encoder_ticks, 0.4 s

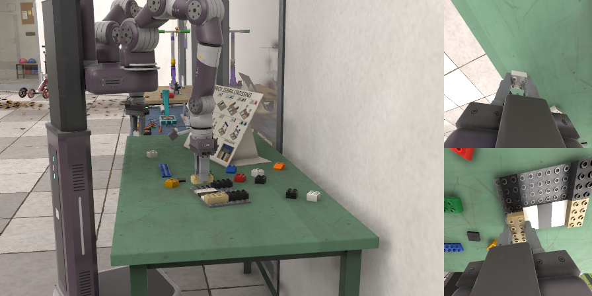R joints 69 53 34 104 0 -10 -60, 159 -438 51, 0 1 -100, -15 -99 -1, 31. L joints 34 53 35 121 0 -30 0, 214 294 68, 0 1 -100, 57 -82 0, 31. Torso joints 796. Base. Camera -528 -1819 480, 47 86 -22, 88 -48 0
2828,2655,2432,3230,2043,1930,1368,31,2439,2654,2446,3425,2051,1710,2047,31,796,0,0,2048

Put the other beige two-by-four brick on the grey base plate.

2827,2696,2435,3194,2045,1921,1368,0,2439,2654,2446,3425,2051,1710,2047,0,796,0,0,2048
